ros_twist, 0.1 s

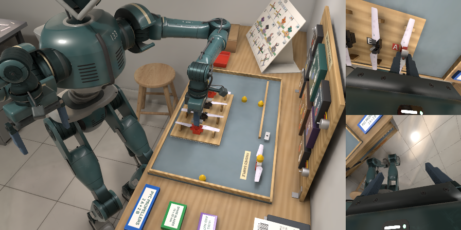R 280 -302 1059, 0 0 -100, 4 -100 0, 110. L 387 183 855, 0 0 -100, 44 -90 0, 15. Base. Camera 910 -468 1589, -54 54 -65, 73 69 -3

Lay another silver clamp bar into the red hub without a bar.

right_twist: {linear: {x: 0.000, y: 0.000, z: 0.000}, angular: {x: 0.00, y: 0.00, z: 0.00}}
right_gripper: {position: 0.110}
left_twist: {linear: {x: 0.003, y: 0.000, z: -0.045}, angular: {x: 0.00, y: 0.00, z: 0.00}}
left_gripper: {position: 0.000}
cmd_vel: {linear: {x: 0.000, y: 0.000}, angular: {z: 0.00}}
